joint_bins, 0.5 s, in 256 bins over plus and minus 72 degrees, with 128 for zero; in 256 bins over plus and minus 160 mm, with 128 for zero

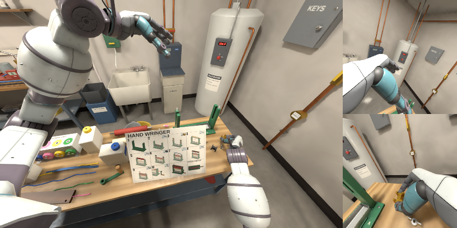R joints 8 12 -3 111 -14 -54 92, 668 -287 43, 66 34 -67, 46 -89 -1, 13, tips 20 36 152, 24 84 155, 9 54 83. L joints 69 48 -23 128 65 -75 83, 615 108 622, 19 -78 -59, -98 -13 -15, 119, tips 21 14 152, 30 -130 154, 6 -130 154. Torso joints 544. Base. Camera 141 13 728, 71 12 -69, 16 -99 0

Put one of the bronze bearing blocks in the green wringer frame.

129 128 128 130 128 126 127 0 129 128 129 128 128 128 128 130 126 128 128 128 128 128 128 128 255 128 128 128 128 128 128 128 128 128 128 128 128 128
